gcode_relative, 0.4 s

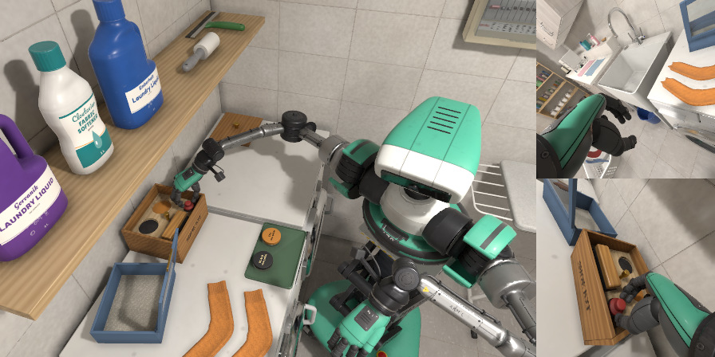R 507 -565 99, 7 -7 -99, 98 -18 9, 27, tips 15 26 124, 23 67 125, 6 68 125, -10 40 66, -22 39 60. L 491 135 223, 10 -1 -100, -100 -1 -10, 29, tips 15 -25 125, 23 -69 125, 6 -69 125, -10 -40 67, -21 -39 59. Base. Camera 819 273 1043, -45 -56 -70, -78 63 0

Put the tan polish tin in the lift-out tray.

T1 G91 G1 X0.4 Y-1.3 Z39.2 A0.0 B0.3 C0.5 S61.3
T1 M100 (thumb) -0.2 -19.6 0.0
T1 M100 (index) 0.0 20.2 0.1
T1 M100 (middle) 0.0 19.5 0.0
T1 M100 (little) 0.9 0.3 -0.2
T2 G91 G1 X0.0 Y0.0 Z0.0 A0.0 B0.0 C0.0 S29.0
